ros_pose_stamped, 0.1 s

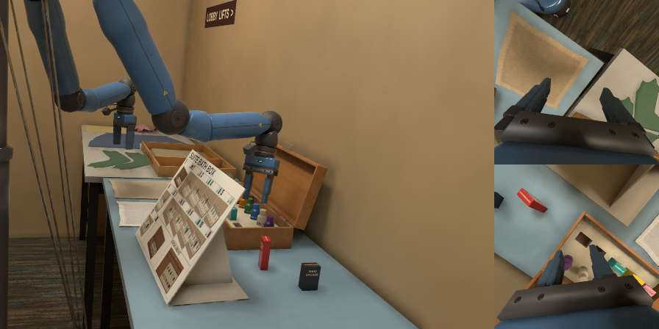R 533 -315 967, -20 -10 -97, -43 90 -1, 49. L 490 430 981, 0 0 -100, 0 100 0, 94. Base. Camera -420 -1286 1344, 67 72 -20, 74 -66 11
right_pose: {position: {x: 0.5332, y: -0.3146, z: 0.9674}, orientation: {x: 0.218, y: -0.969, z: 0.028, w: 0.111}}
right_gripper: {position: 0.0485}
left_pose: {position: {x: 0.4900, y: 0.4302, z: 0.9814}, orientation: {x: 0.000, y: -1.000, z: 0.000, w: 0.000}}
left_gripper: {position: 0.0940}
base: {forward: 0.0000, left: 0.0000, turn_left: 0.000}

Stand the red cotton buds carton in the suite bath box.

right_pose: {position: {x: 0.5277, y: -0.3377, z: 0.9702}, orientation: {x: 0.151, y: -0.983, z: 0.017, w: 0.107}}
right_gripper: {position: 0.0515}
left_pose: {position: {x: 0.4899, y: 0.4301, z: 0.9815}, orientation: {x: 0.000, y: -1.000, z: 0.000, w: 0.000}}
base: {forward: 0.0001, left: -0.0002, turn_left: 0.000}
